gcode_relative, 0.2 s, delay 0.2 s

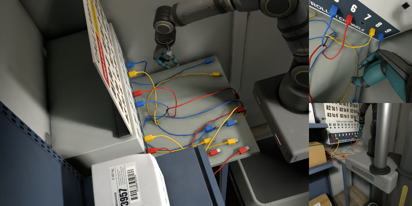R 432 -210 1015, -43 18 -88, 75 -47 -46, 14, tips 13 21 105, 13 58 105, 5 36 62. Base. Camera 509 484 1883, 2 -55 -84, -96 23 -17

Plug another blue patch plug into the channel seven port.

G91 G1 X-5.4 Y22.5 Z-8.2 A5.3 B2.8 C12.0 S13.9
